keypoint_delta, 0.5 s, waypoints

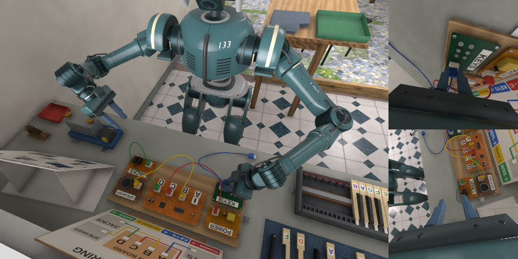R -299 550 473, 47 87 -17, -33 0 -94, 38. L 77 719 291, -55 81 19, -33 1 -95, 19. Base. Camera 770, -4 79 61, 100 5 0

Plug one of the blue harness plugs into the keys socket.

R499501498501500501501500501 L498502500507502509501502490 B500500500
